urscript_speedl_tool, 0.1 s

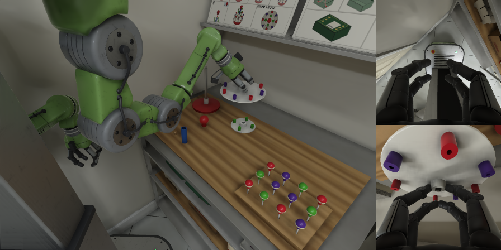R 214 397 786, 62 76 20, -31 0 95, 22, tips 18 -18 146, 18 19 146, -18 5 142, -18 -6 142. L -428 594 583, 0 100 0, 100 0 -5, 29, tips 18 23 147, 18 -22 146, -18 -22 146, -18 22 146. Base. Camera 619, -3 60 80, 100 6 0

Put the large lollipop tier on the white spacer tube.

speedl(in_tool([-0.015, 0.208, -0.106, -0.28, 0.07, -0.33]), a=5) # right
rq_move(242) # right
set_thumb([0.000, 0.000, 0.000]) # right
set_index([0.000, 0.000, 0.000]) # right
set_middle([0.000, 0.000, 0.000]) # right
set_ring([0.000, 0.000, 0.000]) # right
speedl(in_tool([0.000, 0.000, 0.000, 0.00, 0.00, 0.00]), a=5) # left
rq_move(196) # left
set_thumb([0.000, 0.000, 0.000]) # left
set_index([0.000, 0.000, 0.000]) # left
set_middle([0.000, 0.000, 0.000]) # left
set_ring([0.000, 0.000, 0.000]) # left
set_base([0.000, 0.000, 0.00])
